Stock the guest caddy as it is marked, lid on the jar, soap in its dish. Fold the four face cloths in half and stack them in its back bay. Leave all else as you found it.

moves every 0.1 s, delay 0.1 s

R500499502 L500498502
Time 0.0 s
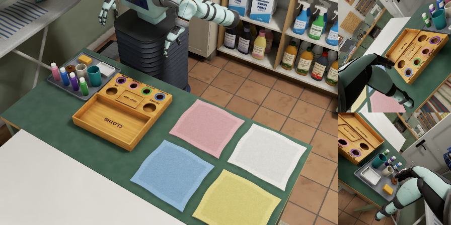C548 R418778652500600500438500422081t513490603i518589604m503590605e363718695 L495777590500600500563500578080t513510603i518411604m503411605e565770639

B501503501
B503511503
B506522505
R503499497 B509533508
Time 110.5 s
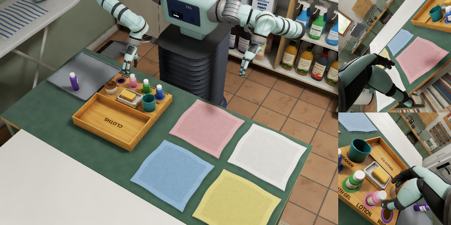C548 R447799581500600500449500414046t512510605i518568605m503568605e407736654 L575777556500600500552500585080t513510603i518411604m503411605e637771614

R475498504
R466498505
R459497506
R454497507
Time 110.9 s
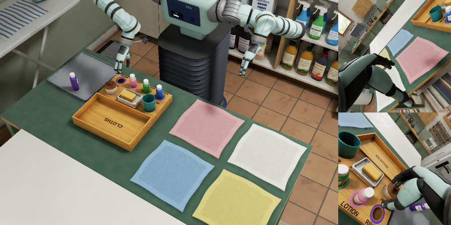C548 R434799582500600500449500414046t512510605i518568605m503568605e401738662 L574777556500600500552500585080t513510603i518411604m503411605e637771614

R452497507
R452497507500500500500
R452498506
R452498506
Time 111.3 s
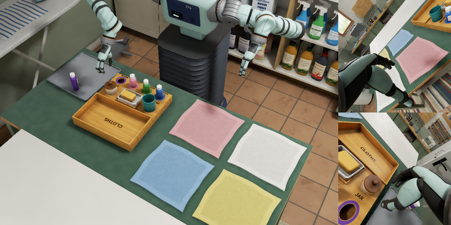C548 R413798583500600500449500414046t512510605i518568605m503568605e395740672 L574777557500600500552500585080t513510603i518411604m503411605e637771614

R452497507
R452497507
R452497506
R455500506
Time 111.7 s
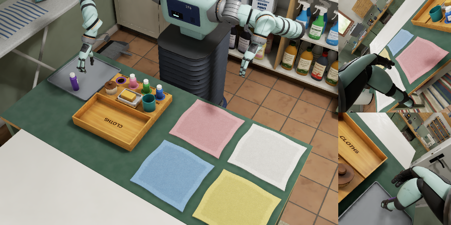C548 R391798584500600500449500414046t512510605i518568605m503568605e392742679 L574777557500600500552500585080t513510603i518411604m503411605e637771614

R461505505
R472511504
R486515503
R495517502
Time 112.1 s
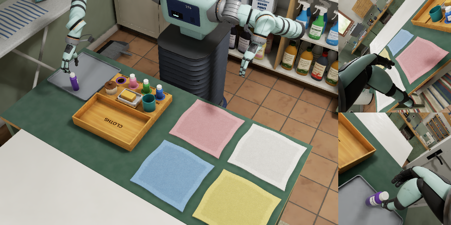C548 R376802585500600500449500414046t512510605i518568605m503569605e391746679 L574777557500600500552500585080t513510603i518411604m503411605e637771614

R499515501
R500512501
R501511502
R501508502
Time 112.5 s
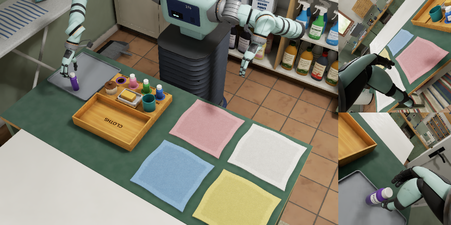C548 R375809585500600500449500414046t512510605i518568605m503569605e391749679 L574777557500600500552500585080t513510603i518411604m503411605e637771614

hold
hold
hold
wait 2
R501498500
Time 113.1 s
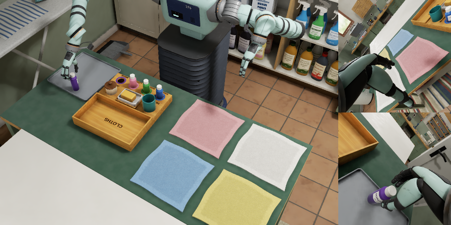C548 R375810586500600500449500414046t512510605i518568605m503569605e391750679 L574777557500600500552500585080t513510603i518411604m503411605e637771614

hold
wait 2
Rt500506500i500495500m500495500
hold
Ri500495500m500495500
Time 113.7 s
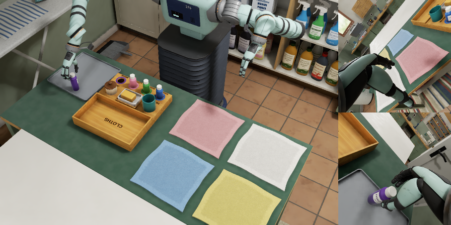C548 R375810585500600500449500414041t512512605i518566605m503566605e391750678 L574777557500600500552500585080t513510603i518411604m503411605e637771614

Rt500505500i500495500m500495500
Rt500504500i500495500m500495500
Rt500505500i500495500m500495500
Rt500505500i500494500m500495500
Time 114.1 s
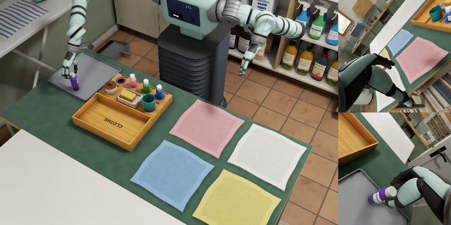C548 R375810585500600500449500414029t513518605i518560605m503560605e391750678 L574777557500600500552500585080t513510603i518411604m503411605e637771614

Rt500505500i500494500m500495500
Rt500505500i500494500m500495500
Rt500505500i500494500m500495500
Rt500500499i500499500m500495500
